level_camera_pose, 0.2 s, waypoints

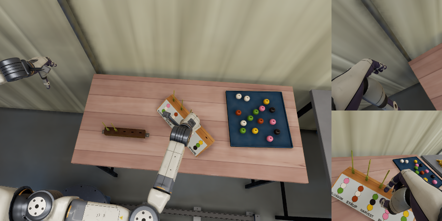R 76 1008 390, -18 95 24, 74 -3 67, 7, tips 15 31 124, 16 63 125, 6 43 74, -10 40 66, -22 39 59. L -538 845 559, 0 100 0, 0 0 -100, 96, tips 15 12 123, 21 -106 124, 4 -106 125, -13 -107 122, -28 -104 102. Base. Camera 1151, -2 91 41, 100 2 0
R519752347482595524574497567007t500500500i500500500m500500500r500500500l500500500 L365711390500600500500500400096t500500500i500500500m500500500r500500500l500500500 B500500500

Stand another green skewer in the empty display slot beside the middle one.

R494754341478595521566498575008
